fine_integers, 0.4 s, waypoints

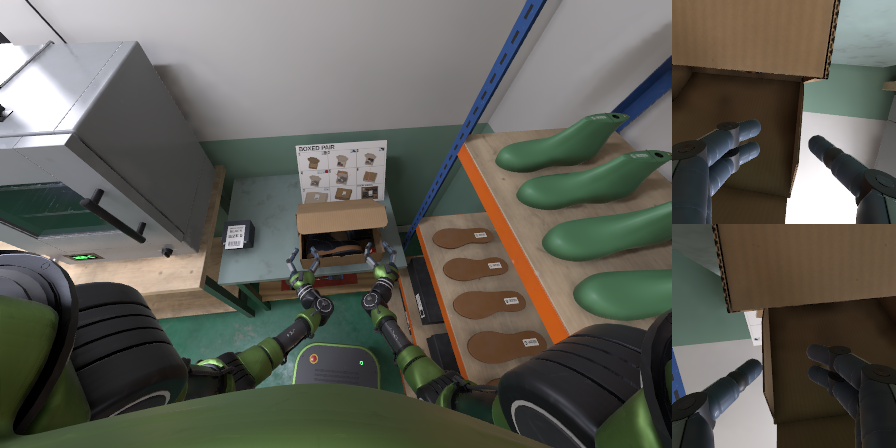R 531 -126 959, 97 24 -9, -24 97 0, 42, tips 0 -30 146, 12 30 146, -12 30 147. L 483 154 965, 99 7 -8, -7 100 0, 45, tips 0 32 145, 12 -30 146, -12 -30 146. Base. Camera 100 5 1817, 52 4 -85, 7 -100 0
53080,-12612,95907,-2031,16515,1854,4240,0,-2971,14572,1152,2969,14622,-1152,2989,14680,48294,15389,96504,-536,16543,514,4493,0,3189,14526,1151,-3006,14636,-1151,-3022,14623,0,0,0

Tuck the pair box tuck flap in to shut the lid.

52855,-12699,95885,-2029,16500,1857,4423,0,-3093,14570,1152,2940,14621,-1151,3026,14686,48044,15367,96503,-525,16539,511,4487,0,3162,14522,1151,-2990,14644,-1152,-3033,14616,12,-1,-1
